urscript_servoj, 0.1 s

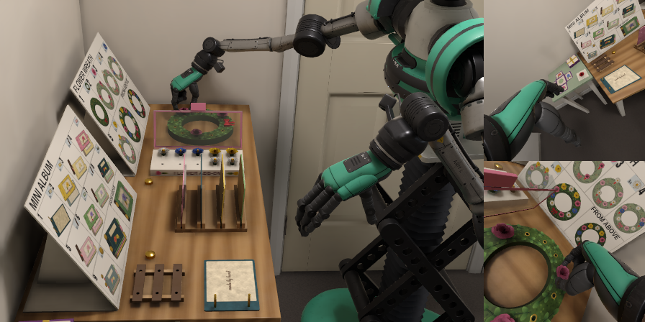R joints 50 37 -8 25 64 -54 -59, 578 -521 39, 0 0 -100, 96 26 1, 15, tips 15 25 124, 15 67 125, 6 45 63, -10 42 56, -22 42 51. L joints 1 45 45 121 59 -104 -4, 359 474 326, 0 0 -100, -100 0 0, 96, tips 15 12 123, 21 -106 124, 4 -106 125, -13 -107 122, -28 -104 102. Torso joints 328. Base. Camera 630 1263 924, -12 -85 -52, -99 12 3
servoj([0.8645, 0.6394, -0.1444, 0.4360, 1.1149, -0.9445, -1.0365]) # right
rq_move(214) # right
set_thumb([0.015, 0.025, 0.124]) # right
set_index([0.015, 0.067, 0.125]) # right
set_middle([0.006, 0.045, 0.063]) # right
set_ring([-0.010, 0.042, 0.056]) # right
set_little([-0.022, 0.042, 0.051]) # right
servoj([0.0090, 0.7858, 0.7898, 2.1157, 1.0346, -1.8084, -0.0649]) # left
rq_move(0) # left
set_thumb([0.015, 0.012, 0.123]) # left
set_index([0.021, -0.106, 0.124]) # left
set_middle([0.004, -0.106, 0.125]) # left
set_ring([-0.013, -0.107, 0.122]) # left
set_little([-0.028, -0.104, 0.102]) # left
set_torso([0.328])
set_base([0.000, 0.000, 0.0000])

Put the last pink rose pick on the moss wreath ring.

servoj([0.8548, 0.6425, -0.1439, 0.4505, 1.1144, -0.9477, -1.0287]) # right
rq_move(254) # right
set_thumb([0.015, 0.034, 0.122]) # right
set_index([0.016, 0.059, 0.123]) # right
set_middle([0.006, 0.045, 0.062]) # right
set_little([-0.021, 0.041, 0.052]) # right
servoj([0.0099, 0.7867, 0.7882, 2.1156, 1.0346, -1.8083, -0.0636]) # left
set_base([0.000, 0.000, 0.0002])
